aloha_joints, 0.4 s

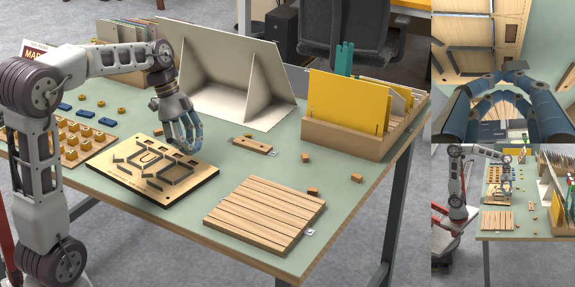R joints -24 -1 108 -24 74 8, 721 75 914, 17 -35 -92, 92 39 2, 0, tips 18 -7 146, 18 6 146, -18 5 146, -18 -6 146. Torso joints 111. Base. Camera 124 -1143 1758, 41 74 -53, 87 -50 -3
[-0.413, -0.018, 1.878, -0.414, 1.287, 0.132, 0.00, 0.018, -0.007, 0.146, 0.018, 0.006, 0.146, -0.018, 0.005, 0.146, -0.018, -0.006, 0.146, 0.111, 0.000, 0.000, 0.000]

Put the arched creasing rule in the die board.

[-0.682, -0.102, 1.978, -0.405, 1.384, 0.433, 0.00, 0.018, 0.001, 0.142, 0.018, -0.007, 0.140, -0.018, -0.007, 0.140, -0.018, 0.006, 0.140, 0.111, 0.000, 0.000, 0.000]
